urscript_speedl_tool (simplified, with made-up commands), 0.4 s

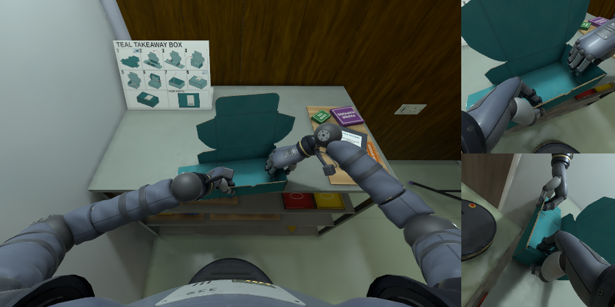R 175 600 340, 0 100 0, -100 0 -4, 19, tips 15 30 123, 21 64 124, 4 65 124, -13 65 122, -28 65 109. L 5 587 276, 51 85 -13, 1 -16 -99, 0, tips 15 -36 123, 20 -48 124, 5 -48 125, -13 -48 122, -27 -49 110. Base. Head 0 54. Camera 1438, 0 81 59, 100 0 0

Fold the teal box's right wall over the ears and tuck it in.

right: speedl(in_tool([0.000, 0.000, 0.000, 0.00, 0.00, 0.00]), a=5)
right: rq_move(246)
right: set_thumb([0.000, -0.008, 0.002])
right: set_index([0.000, 0.004, 0.002])
right: set_middle([0.000, 0.000, 0.000])
right: set_ring([0.000, 0.000, 0.000])
right: set_little([0.000, 0.000, 0.000])
left: speedl(in_tool([0.000, -0.003, -0.003, -0.07, 0.00, -0.05]), a=5)
left: rq_move(255)
left: set_thumb([0.002, -0.001, 0.000])
left: set_index([-0.002, 0.000, 0.004])
left: set_middle([0.000, 0.002, -0.002])
left: set_ring([0.000, 0.000, 0.000])
left: set_little([0.000, 0.000, 0.000])
set_base([0.000, 0.000, 0.000])
set_head([0.00, 0.00])
